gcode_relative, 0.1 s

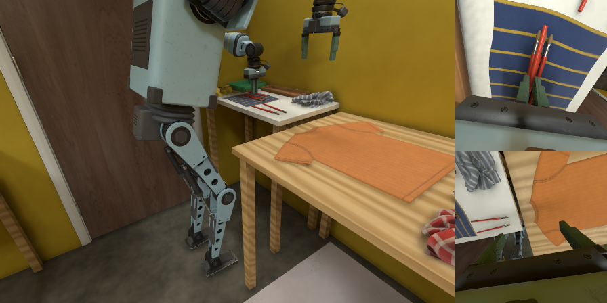R 376 -319 1038, 0 0 -100, 0 -100 0, 110. L 432 117 839, 0 0 -100, -100 1 0, 9. Base. Camera -375 -917 1127, 46 77 -44, 84 -53 -6

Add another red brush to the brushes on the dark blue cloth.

T2 G91 G1 X-0.2 Y0.0 Z-3.0 A0.0 B0.0 C0.0 S7.4
